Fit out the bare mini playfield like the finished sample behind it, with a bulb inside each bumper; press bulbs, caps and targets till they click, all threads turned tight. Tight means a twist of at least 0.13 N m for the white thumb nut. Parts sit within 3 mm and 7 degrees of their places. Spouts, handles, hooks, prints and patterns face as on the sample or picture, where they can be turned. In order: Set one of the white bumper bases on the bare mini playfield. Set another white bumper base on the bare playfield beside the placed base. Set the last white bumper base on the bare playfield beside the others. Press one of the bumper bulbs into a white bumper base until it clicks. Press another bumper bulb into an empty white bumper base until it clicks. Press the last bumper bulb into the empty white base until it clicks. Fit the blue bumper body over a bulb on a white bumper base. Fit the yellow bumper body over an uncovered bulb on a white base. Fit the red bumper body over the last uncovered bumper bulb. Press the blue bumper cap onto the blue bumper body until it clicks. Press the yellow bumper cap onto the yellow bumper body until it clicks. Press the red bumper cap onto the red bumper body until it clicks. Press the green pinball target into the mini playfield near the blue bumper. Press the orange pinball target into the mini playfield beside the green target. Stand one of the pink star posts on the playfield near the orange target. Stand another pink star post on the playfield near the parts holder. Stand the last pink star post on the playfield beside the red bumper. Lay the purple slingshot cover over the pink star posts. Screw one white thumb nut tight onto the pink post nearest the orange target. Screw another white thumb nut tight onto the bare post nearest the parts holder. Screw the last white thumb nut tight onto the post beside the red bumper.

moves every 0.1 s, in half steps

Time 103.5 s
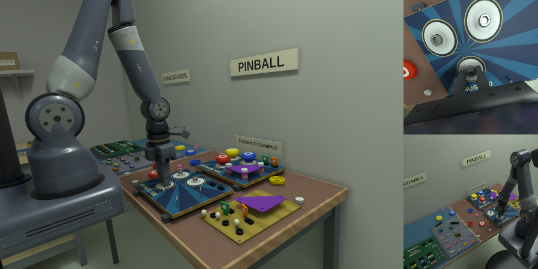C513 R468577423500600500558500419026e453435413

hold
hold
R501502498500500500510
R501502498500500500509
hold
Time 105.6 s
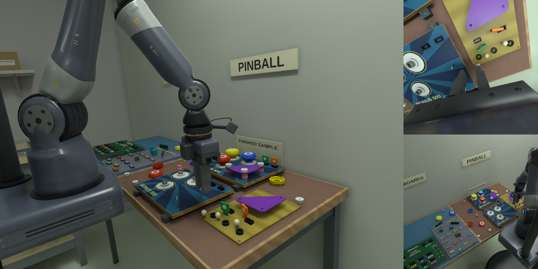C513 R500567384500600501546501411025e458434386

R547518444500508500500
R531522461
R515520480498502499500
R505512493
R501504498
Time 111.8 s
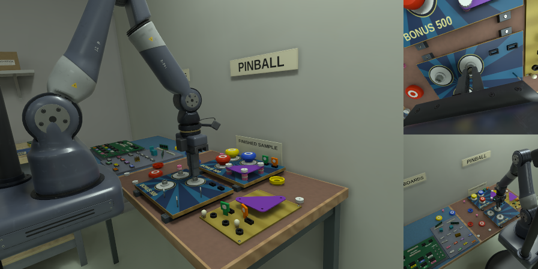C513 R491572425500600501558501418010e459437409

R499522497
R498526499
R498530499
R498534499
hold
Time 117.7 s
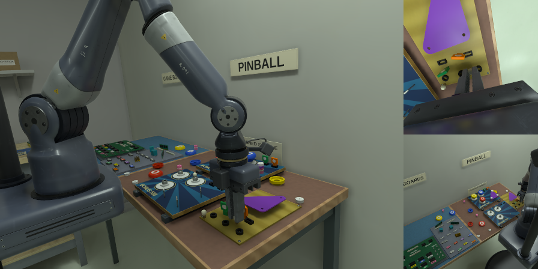C513 R516576368500600500558500418010e473445376

R480442537
R468446561
R459460578
R455474587
R453482593
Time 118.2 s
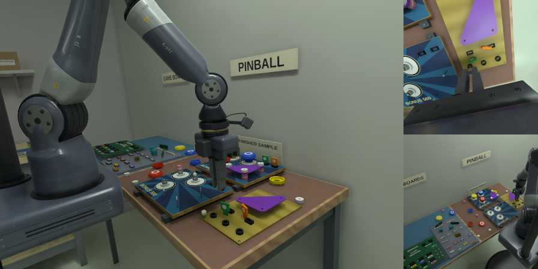C513 R509565382500600500558500418010e460435386

R453490593
R453496593
R453500593
R453502593
R453504593
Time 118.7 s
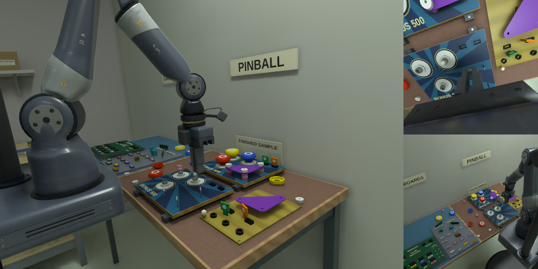C513 R495563410500600499558499418010e452432398

R453508593
R455510594
R456512590
R460514581
R465516570
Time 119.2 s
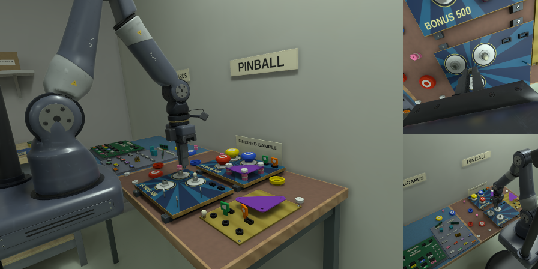C513 R483565432500600499558499418010e449433411

R475516550
R484514532
R494508515
hold
hold
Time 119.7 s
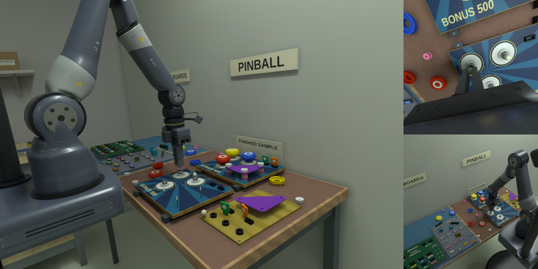C513 R478569442500600500558500418010e449435417

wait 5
R499500497
hold
hold
R501498498
R501502498
R501508498
R501510498
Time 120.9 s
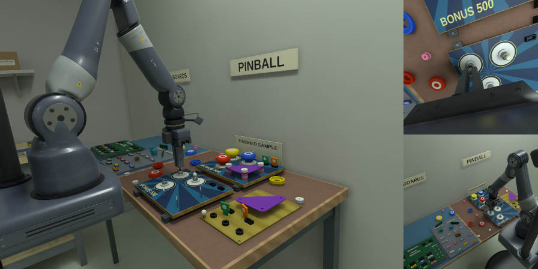C513 R478570442500600500558500418010e450435417

R500510500
R500508500
R500506500
hold
hold
R499500497
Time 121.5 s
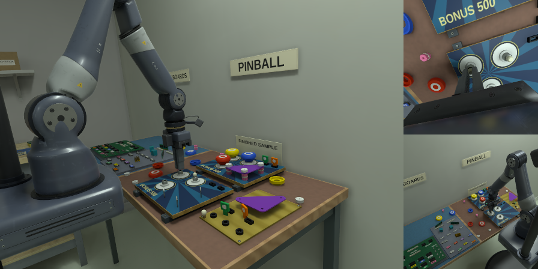C513 R478572442500600500558500418010e451436418

hold
hold
R500508500
R500516500
R500520500
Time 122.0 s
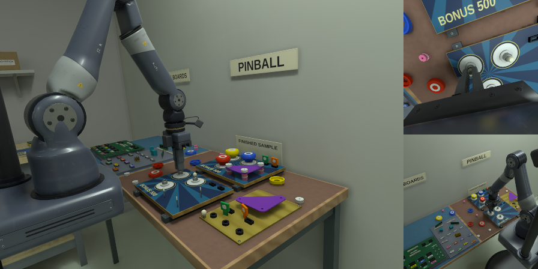C513 R478572442500600500558500418010e452437419

R501524498
R501528498
R500532500
hold
hold
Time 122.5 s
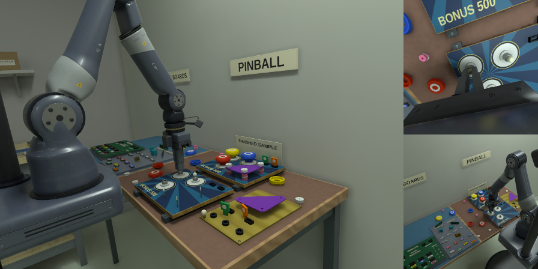C513 R478572442500600500558500418010e452437419

R501520498
R499510497
R499502497
R499498497
R501496498
hold
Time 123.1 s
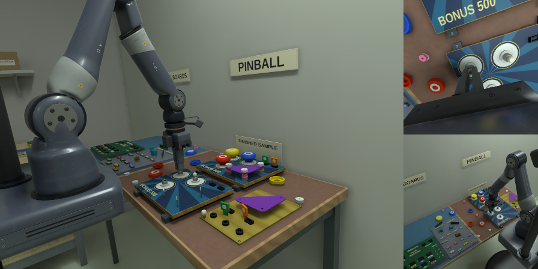C513 R478572442500600500558500418010e451437419

hold
hold
R501498498500500500510
hold
hold
hold
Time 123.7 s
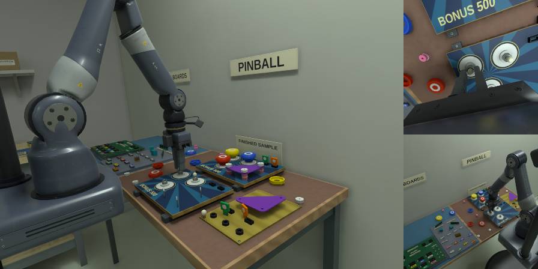C513 R478572442500600500558500418020e451437418

hold
hold
R499484497
R501468492500500500505
R509468469
R515478443
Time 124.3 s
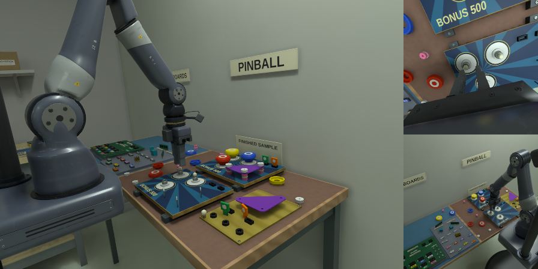C513 R479567439500600500558500418025e448434414

R524484421
R528488406
R531492400
R531496398
R532500396
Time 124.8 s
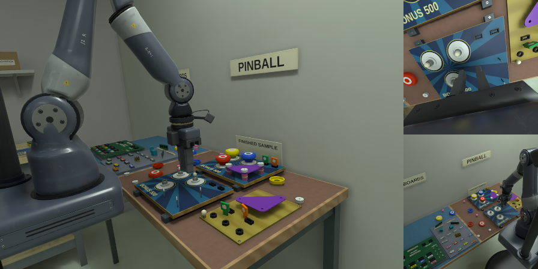C513 R488564412499600501558501418025e450431400

R531504398
R531508400
R530512402
R529518410
R524522426
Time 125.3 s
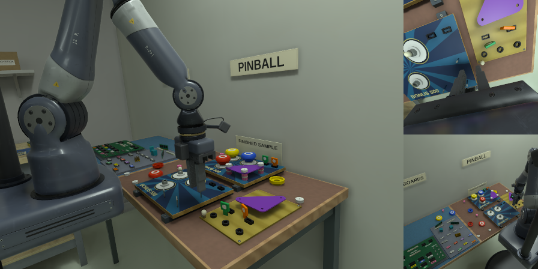C513 R496568386500600501558501418025e457433388

R516524450
R509524473
R505516489
hold
hold
hold
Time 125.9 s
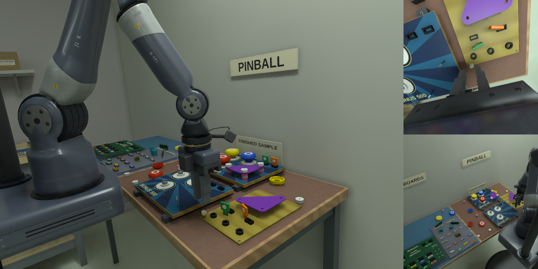C513 R498572381500600500558500418025e462436384

hold
hold
R499498502
hold
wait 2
R499516497
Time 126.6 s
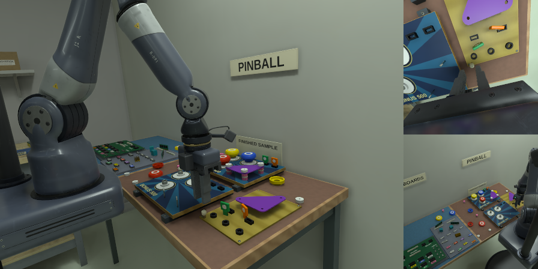C513 R498572381500600500558500418025e462436384

R500530496
R502532496
R501526498
R498522499
R500516500500498500476
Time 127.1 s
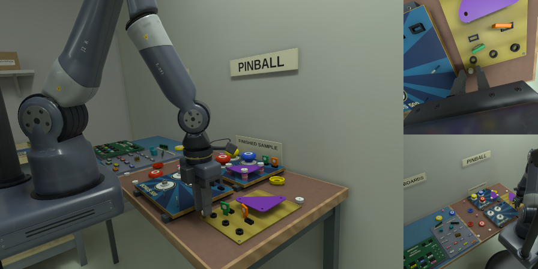C513 R498580381500600500558500418025e469441383

R500508500
R500502500501500498500
hold
R498500499
hold
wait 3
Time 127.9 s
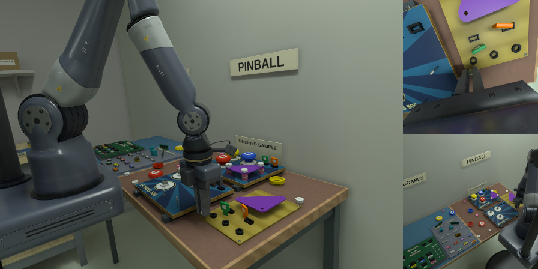C513 R498580381500600500558500419010e470442383

R497482503
R492460510
R480442526
R466436546
R454444563
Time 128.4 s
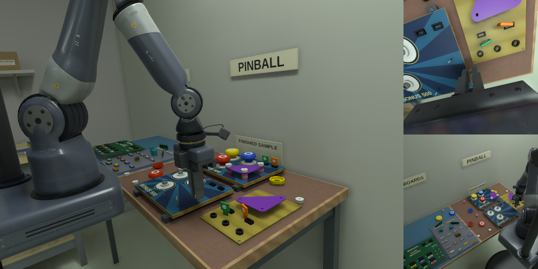C513 R495571385501600500558500419010e458434387

R445458575
R440472581
R440484583
R439496585
R439504585
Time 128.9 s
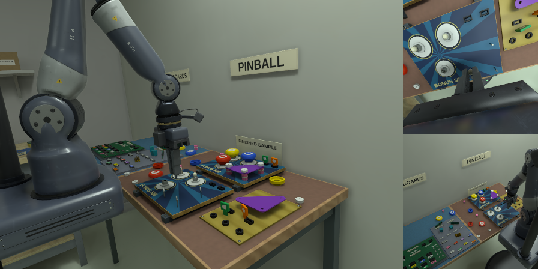C513 R478562408501600500558499419010e442428396

R446514577
R457524562
R470530542
R485526522
R494516508
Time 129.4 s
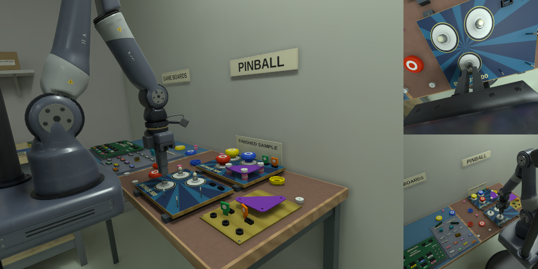C513 R468568422500600500558500419010e444430406

hold
hold
hold
R500506500
R500510500
R500512500
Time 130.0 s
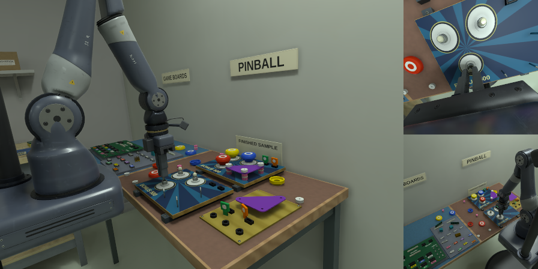C513 R468570423500600500558500419010e446431408

R501510498
R501506498
R498506499
hold
hold
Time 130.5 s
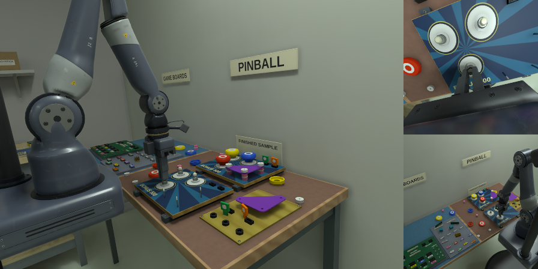C513 R468572423501600500558500419010e448432409

hold
R498508499
R498516499
R498520499
R498524499
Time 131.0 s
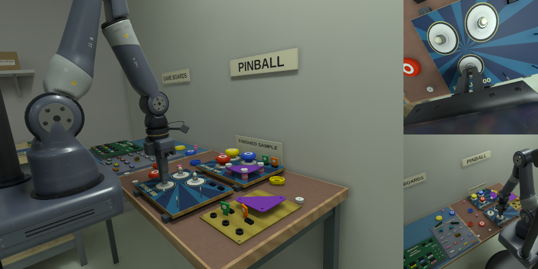C513 R468572423501600500558500419010e449432410

R498528499
R498532499
hold
hold
R498520499
R500510500
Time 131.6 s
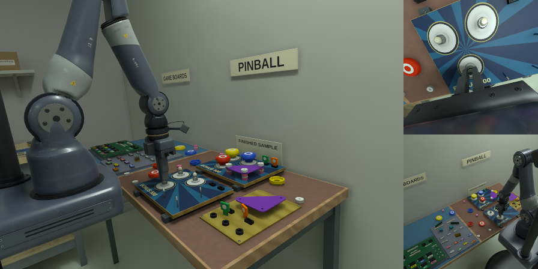C513 R468572423501600500558500419010e448432410

R500504500
R500498500
hold
hold
hold
R500500500500500500510
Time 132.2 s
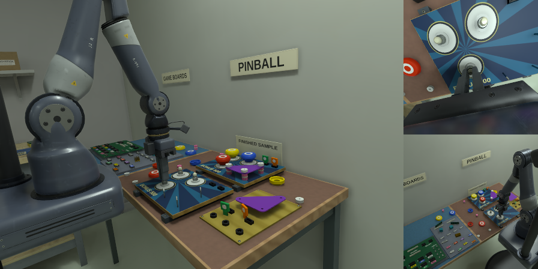C513 R468572423500600500558500419010e448432410

R500500500500500500509
hold
hold
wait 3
R500482500
R501468507500500500538
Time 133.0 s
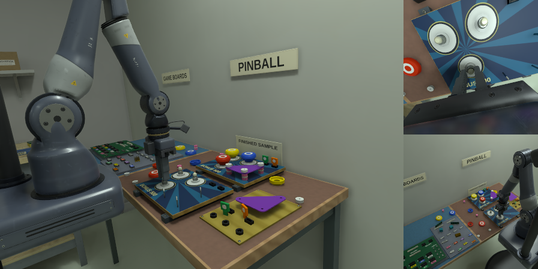C513 R468571423500600500558500419019e447432409

R511470531
R521480559
R531490582
R534496596
R536500601
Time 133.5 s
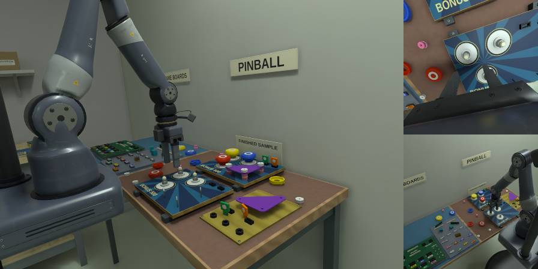C513 R474566440500600500558500419058e445432414

R537502600
R535506599
R535508599
R536512601
R533516598
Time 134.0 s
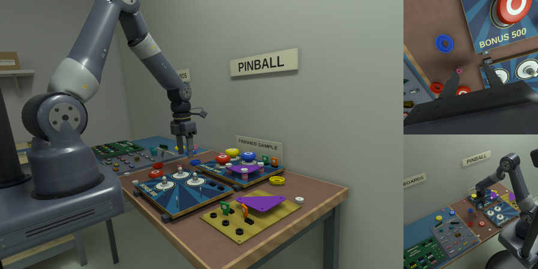C513 R483568468500600499558500419057e450442429

R529522586
R527526576
R519526549
R509524525
R503514508
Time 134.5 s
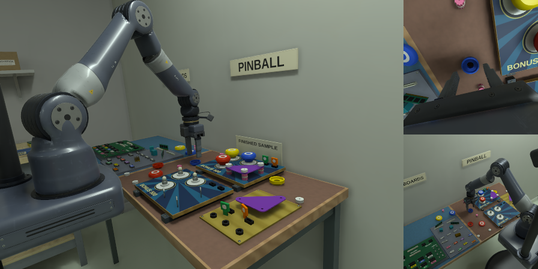C513 R489574485500600500558500419057e455452441

hold
hold
hold
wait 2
R500498496
hold
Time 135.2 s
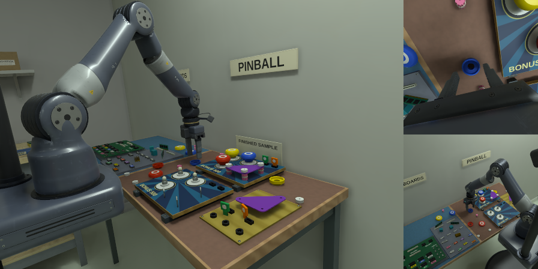C513 R489575485500600500558500419057e455453441

hold
hold
R501510498
R502524496
R500526496
R499522497
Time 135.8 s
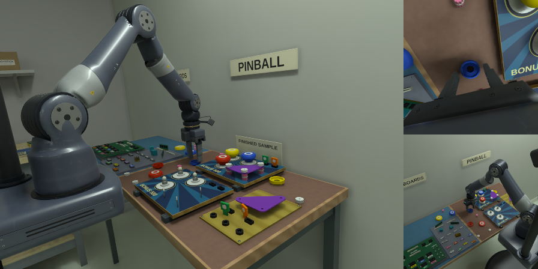C513 R489580485500600500558500419057e457455442

R498516499
R500512500502500501460
R499506497502500501460
R499502497500500500460
R499500497500500500460
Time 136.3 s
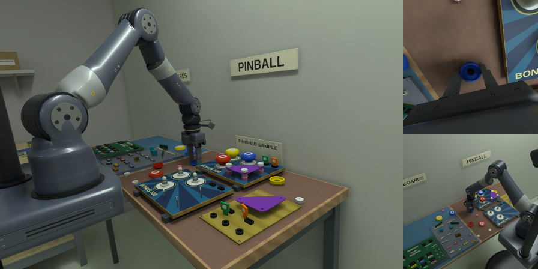C513 R489583485500600500558501419045e458457444

R501500498500500500490
R501500498500500500490
R501500498500500500490
hold
hold
R499500497
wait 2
R498482495
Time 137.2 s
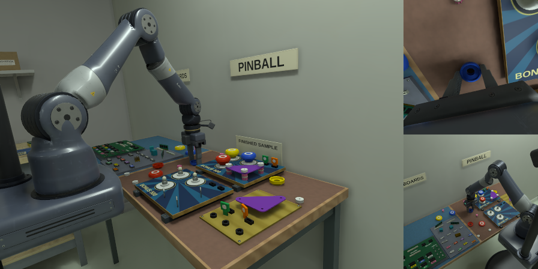C513 R489582485499600500558501419044e458457444

R499462487
R501442466
R501434444
R503440425
R502452412
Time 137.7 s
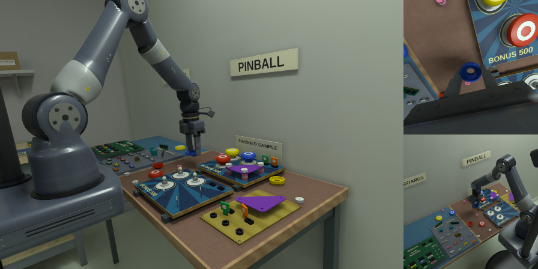C513 R490568472500600501558501419044e454445432

R503464404
R502472401
R503480399
R503486398
R503494399
